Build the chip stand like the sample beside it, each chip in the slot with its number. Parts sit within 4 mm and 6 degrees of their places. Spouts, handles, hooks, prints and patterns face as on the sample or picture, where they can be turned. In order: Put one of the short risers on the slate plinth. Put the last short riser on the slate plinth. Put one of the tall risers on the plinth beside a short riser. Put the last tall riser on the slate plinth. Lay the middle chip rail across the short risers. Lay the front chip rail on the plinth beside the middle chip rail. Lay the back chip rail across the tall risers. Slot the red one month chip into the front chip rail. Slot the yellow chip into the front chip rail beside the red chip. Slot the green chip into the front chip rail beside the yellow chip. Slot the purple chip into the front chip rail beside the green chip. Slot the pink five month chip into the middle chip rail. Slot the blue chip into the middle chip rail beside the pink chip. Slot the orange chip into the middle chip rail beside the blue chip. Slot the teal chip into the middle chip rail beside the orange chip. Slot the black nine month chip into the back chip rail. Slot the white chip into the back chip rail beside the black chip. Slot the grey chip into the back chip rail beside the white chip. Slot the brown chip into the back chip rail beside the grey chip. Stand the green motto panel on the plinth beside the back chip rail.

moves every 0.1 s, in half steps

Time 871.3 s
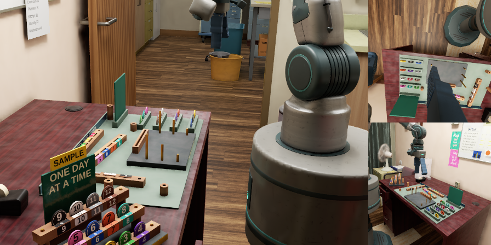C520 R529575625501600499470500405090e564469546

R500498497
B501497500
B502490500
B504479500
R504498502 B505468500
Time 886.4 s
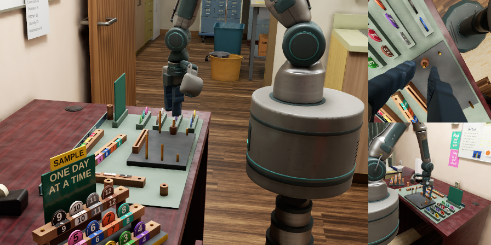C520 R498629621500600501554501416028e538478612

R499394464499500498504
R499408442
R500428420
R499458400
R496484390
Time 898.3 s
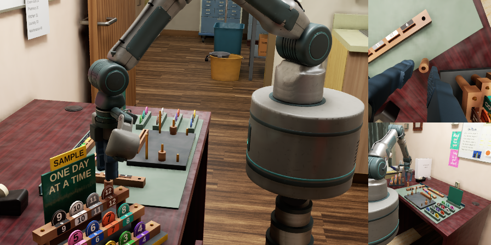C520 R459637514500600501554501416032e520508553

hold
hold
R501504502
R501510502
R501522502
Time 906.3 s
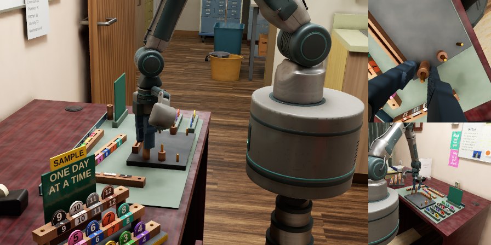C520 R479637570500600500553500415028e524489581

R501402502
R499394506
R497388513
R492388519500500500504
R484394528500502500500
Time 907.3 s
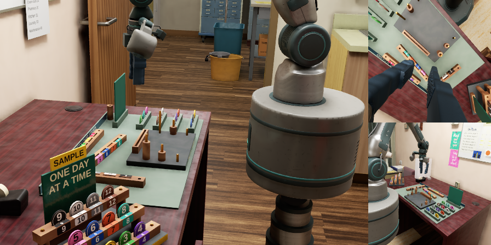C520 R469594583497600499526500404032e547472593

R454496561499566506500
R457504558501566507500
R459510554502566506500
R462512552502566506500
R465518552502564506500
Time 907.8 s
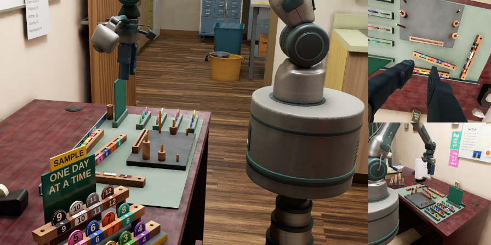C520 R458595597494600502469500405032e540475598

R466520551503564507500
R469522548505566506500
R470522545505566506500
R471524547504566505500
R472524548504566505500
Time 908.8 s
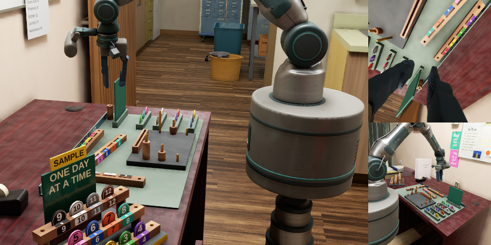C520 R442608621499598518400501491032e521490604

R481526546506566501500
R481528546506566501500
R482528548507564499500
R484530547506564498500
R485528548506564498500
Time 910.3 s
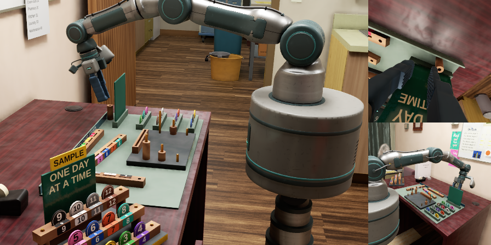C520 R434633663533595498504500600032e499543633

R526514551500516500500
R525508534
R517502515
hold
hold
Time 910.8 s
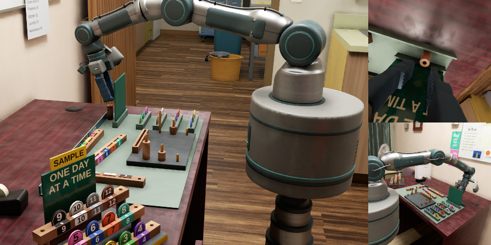C520 R438636671533594496512500599032e501544639

hold
hold
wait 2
R502496496
hold
hold
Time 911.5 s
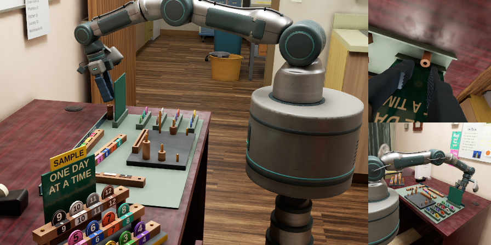C520 R438635671533594496511500599032e500544638

hold
R503502497
R503510497
R505520496
R505528496502500499500
R503532495
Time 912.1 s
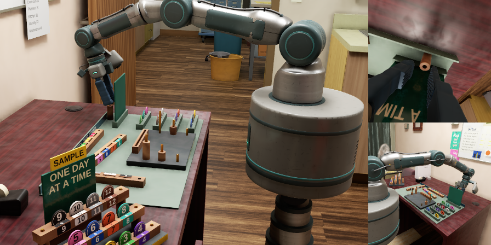C520 R438639671533594496511500599032e500547638

R502532496
R502524496
R503514497
hold
hold
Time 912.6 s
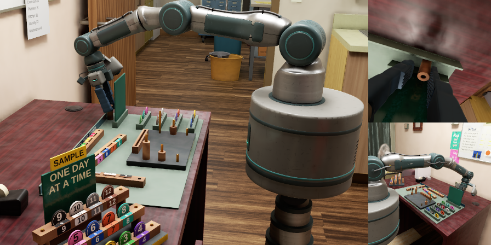C520 R438645670533594497511499599032e499551638

hold
R503496497500500500468
R503498497
R503498497
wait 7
R504498499
hold
hold
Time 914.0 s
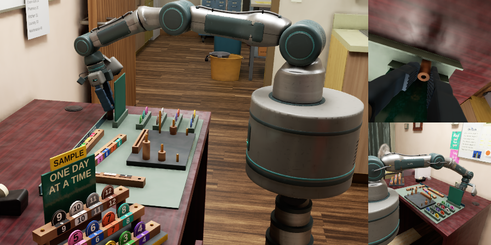C520 R438645670533594497511500599021e499552638

R504486499
R504470499
R504440499
R503420497
R503406497
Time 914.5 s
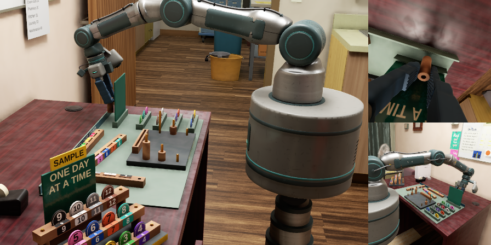C520 R438636670533594497511499599021e500544638

R503404497
R503404497
R504404499
R506402498
R507400497
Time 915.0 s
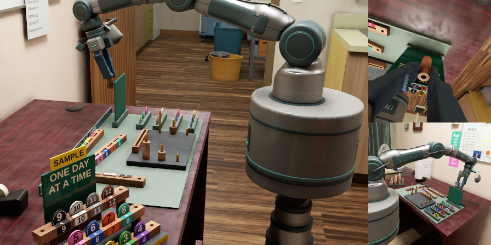C520 R438612671533594497511499599021e503532637

R516398487500496500500
R526400479500492500500
R545420461500488500500
R562452447500488500500
R575488437500486500500
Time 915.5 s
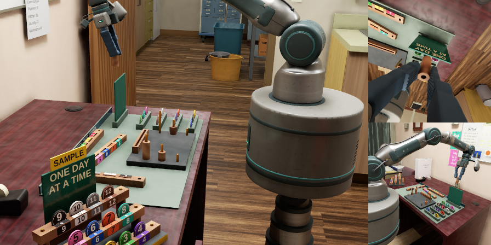C520 R446591664533595499504499600021e512509631

R579516433499484498500
R581536432499484498500
R577548433500484500500
R575552434500484500500
R575556437500484500500
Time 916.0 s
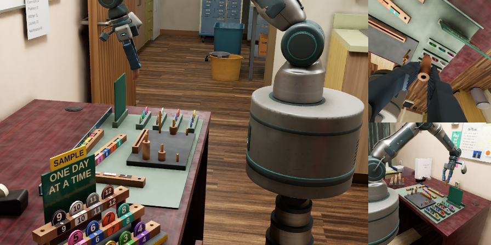C520 R465601647533594504490499599021e523491620

R573558438499486498500
R572558439500488500500
R569554442498490501500
R562548447498490501500
R545536461
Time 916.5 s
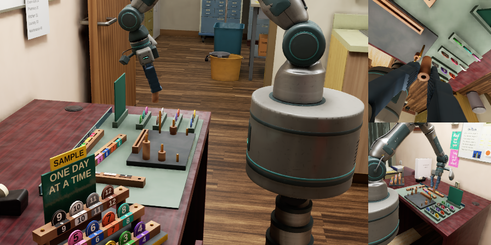C520 R483615632532595507479499598021e527485613

R527524476
R512510490
hold
hold
hold
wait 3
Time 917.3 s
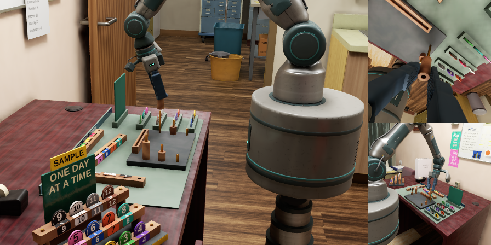C520 R486619629532595507478500598021e527485612

R501498502
hold
hold
R500498500
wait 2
R503500500
R502502499
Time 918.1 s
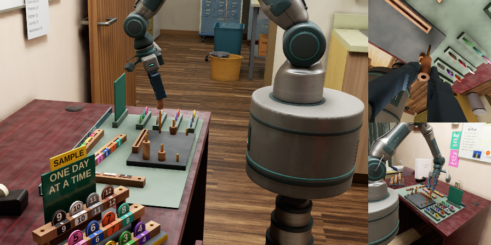C520 R486619629532595507478500598021e527486612

R502506499
R500506500
R500508500
R503506500
R503508500
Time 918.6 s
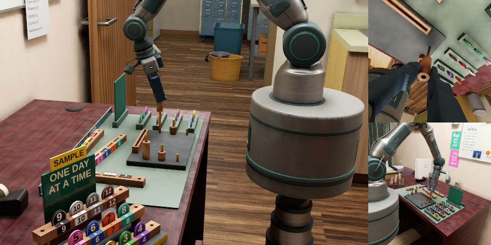C520 R485621629532595507478500598021e526487612

R503506500
R502506499
hold
hold
hold
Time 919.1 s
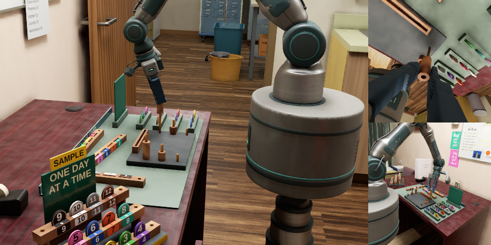C520 R485623629532595507478500598021e525488612

R503508500
R503522500
R501540502
R500552500
R503560500
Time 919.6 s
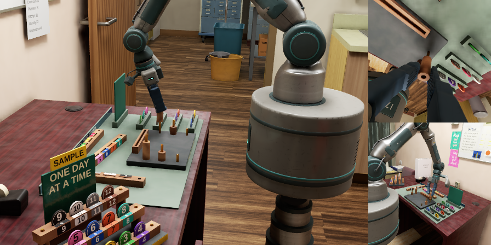C520 R485632629532594507478500598021e520492613

R503558500500500500500
R503546500
R500532500
R502514499
hold
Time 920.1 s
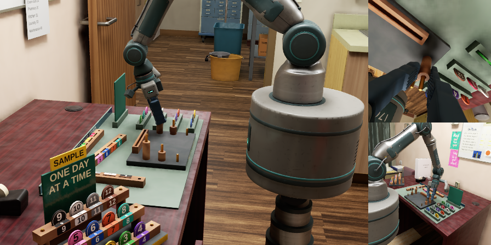C520 R485641629532594507478500598021e515499614

R503500500
hold
hold
R503498500
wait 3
R502498499500500500510
R502498499500500500508
hold
hold
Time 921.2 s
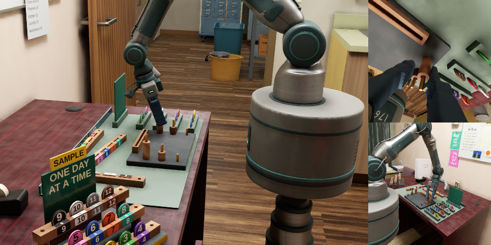C520 R486641629532594507478500598029e515499614

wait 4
R501498502
R501496504
R501484504
R501468502
R503444500
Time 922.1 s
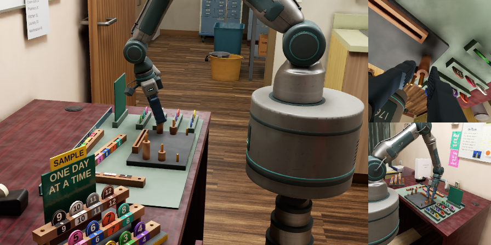C520 R485638629532594507478500598029e516497614

R502422499
R500404497
R496396495500500500507
R487396487500496500500
R473408476498490501500
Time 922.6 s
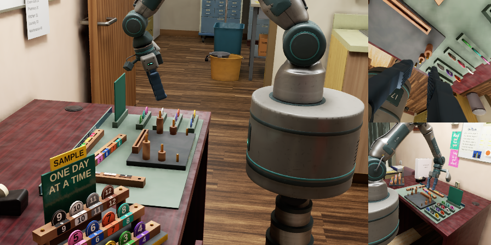C520 R484615628531595508478500597036e528484611

R457440460498480504500
R443476449496470508500
R432516442496460511500
R428544440493452513500
R430562439490444516500
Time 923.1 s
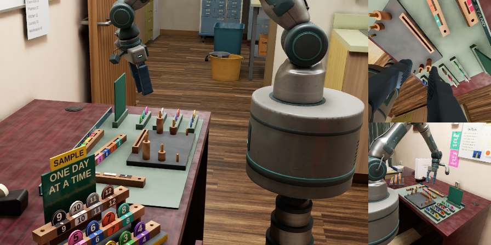C520 R469612616522597512451500587036e526485603

R434570441488440517500
R435574442485440517500
R436578444484442515500
R437578445484446513500
R440576446485448510500
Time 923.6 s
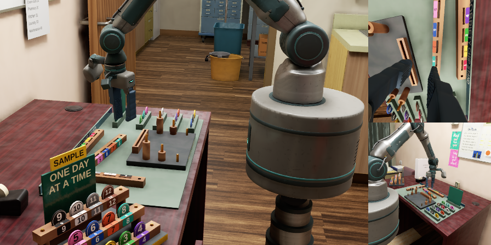C520 R452631601505600507415501552036e515497598

R444570450486458509500
R452560457488468507500
R465544467
R478528479497494503500
R491514492
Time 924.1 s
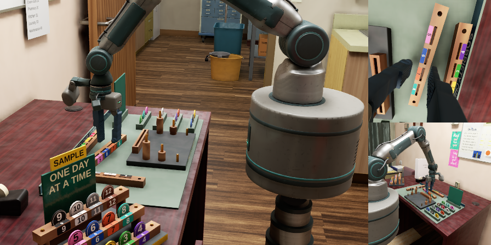C520 R441645591501600501405501531036e506510594

R499504498
hold
hold
hold
R501504502
R504512502
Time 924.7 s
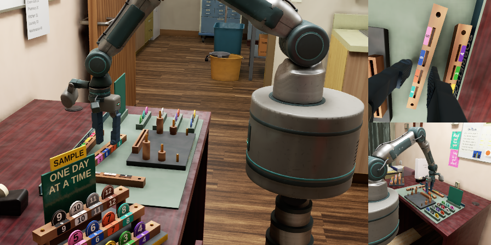C520 R441646590501600500405500531036e505511594

R504526502
R506534501
R506530501
R506518501
R504508499
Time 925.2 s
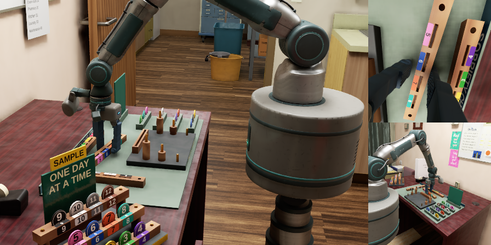C520 R441653590501600500405501531036e503515594

hold
R503498500
R503496503500500500464
hold
hold
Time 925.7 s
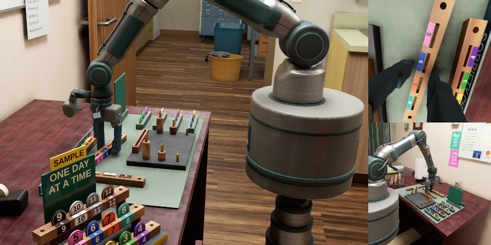C520 R442654590501600500405501531028e503515594

hold
hold
hold
R503484500
R508470501
R529448504501498502500
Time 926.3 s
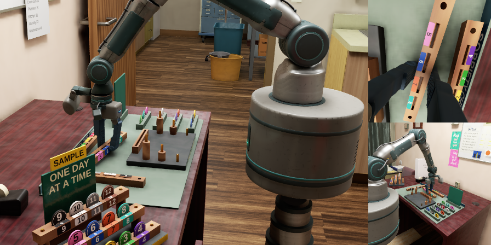C520 R443650590501600501405500531025e504513594

R552434510500494500500
R571426512500492500500
R583426513499492498500
R589430515499490498500
R594434517499490498500
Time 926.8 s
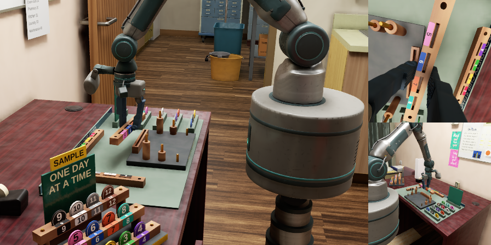C520 R461633593499600500403499523025e518494596

R596440517502490499500
R599446517502490499500
R598464516500490497500
R592488515499490498500
R573522513499492498500
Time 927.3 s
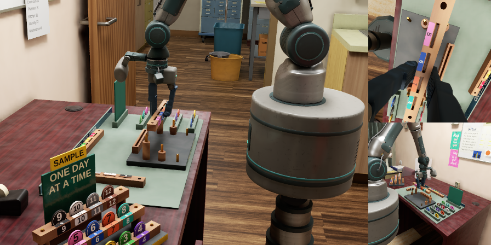C520 R485625597499600500401499515025e534479598

R550546508
R527550504500498497500
R511536501
R504516502
hold
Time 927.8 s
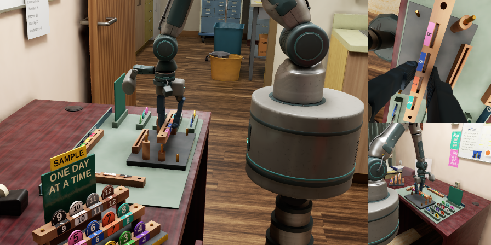C520 R489634598501600500401501513025e529483598

R503498500
hold
hold
R501500502
R503504500
R503506500
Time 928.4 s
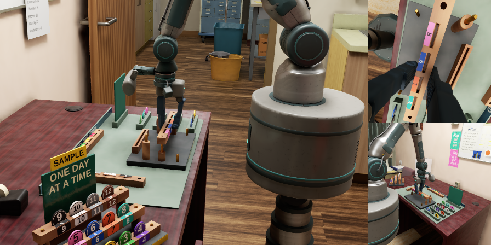C520 R490635598501600500401501513025e529483598

R503508500
R503508500
R503508500
R501508502
R501510502
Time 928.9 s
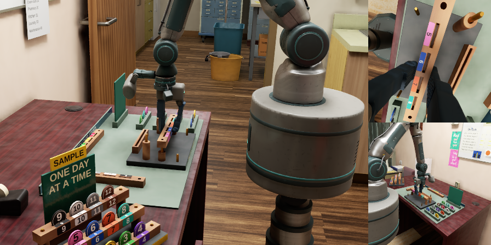C520 R490638598501600500401501513025e527485598

R501510502
R503508500
R503508500
R503508500
R501508502
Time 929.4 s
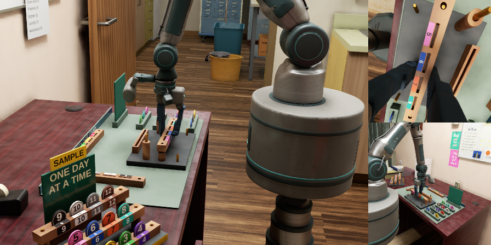C520 R490641598501600500401501513025e524487598

R501508502
R503506500
hold
hold
hold
R501500502500500500510
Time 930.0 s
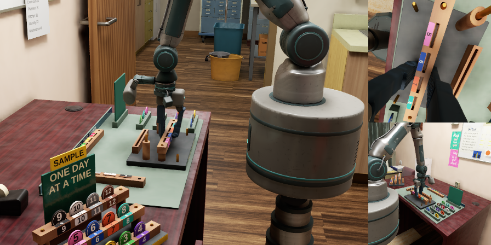C520 R490642598501600500401501513025e523488598

R501500502500500500507
hold
hold
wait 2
R500496500
R500494500
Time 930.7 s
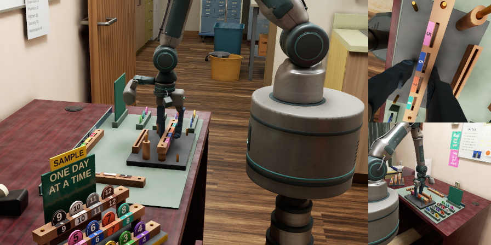C520 R490642598501600500401501513033e523488598

R500482500
R500464500
R500434500
R496410498500500500540
R482398491500498500540
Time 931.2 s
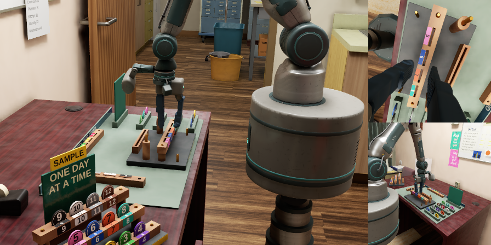C520 R489631598500600500401500513033e532481598

R465402482500492500540
R443426471500476500540
R424456464500458500531
R411490457500442500500
R409514455500434500500
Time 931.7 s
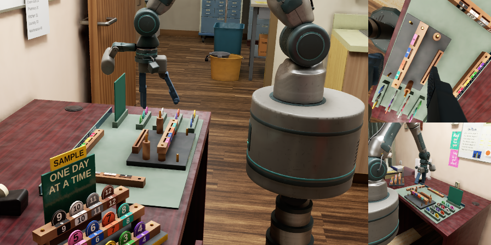C520 R473615590500600501401500487089e535478595

R416530457498432501500
R422538461497432503500
R426542463498432504500
R427544464498432504500
R427546464498432501500
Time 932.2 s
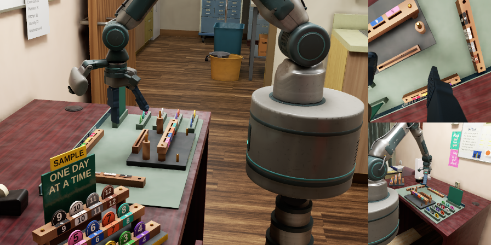C520 R453625580500600500426500433090e519492589

R427550464498432501500
R424554464497432503500
R423556462497436503500
R424552464497446503500
R434546466500458503500
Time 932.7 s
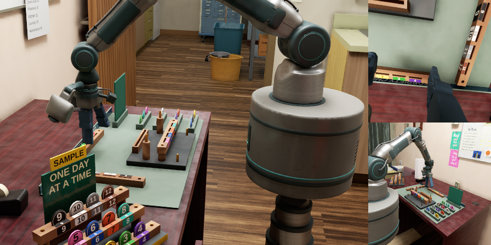C520 R433639570501600498474499403090e505513584

R450534476500476503500
R469524484
R485510494
hold
hold
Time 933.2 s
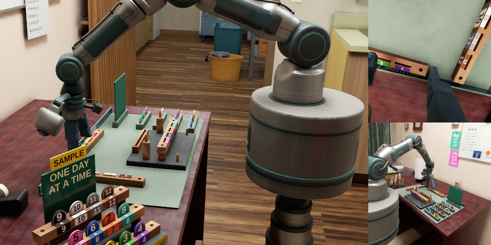C520 R425645566501600499484499401090e500523582

hold
hold
R501502502
R501508502
R501514502
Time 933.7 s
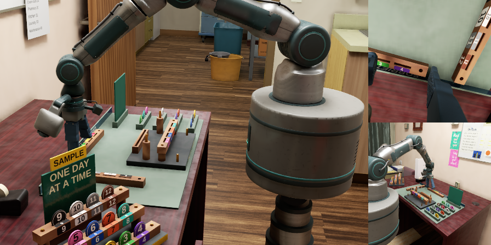C520 R425647567500600498484499401090e500524582

R501520502
R501522502
R503520503
R509512508
R514506514
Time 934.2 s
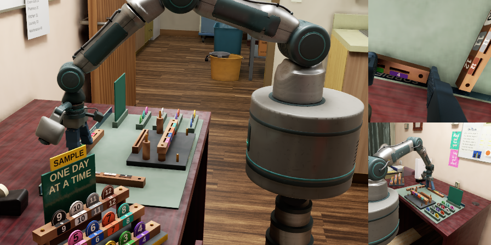C520 R425652567500600498484499401090e499527582

R520498515
R524498517
R525496515
R524496514
R519498510
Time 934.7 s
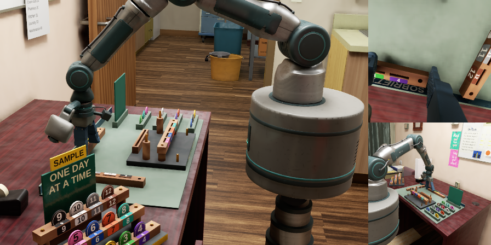C520 R431652571500600498484498401090e500523584

R515498509
hold
hold
hold
R503498497
R503494495
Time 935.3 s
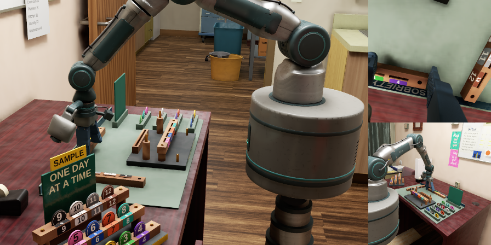C520 R432652571500600498484498401090e501522584

R502484496
R502472499
R501464502500502500500
R498462501500508500500
R493466501498520501500
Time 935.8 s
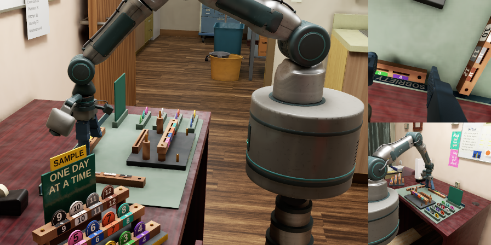C520 R431646571500600499482499402090e502518584

R487474500500534500500
R480488501500544500500
R473502499500546500500
R477510501500536500500
R486510501500520500500
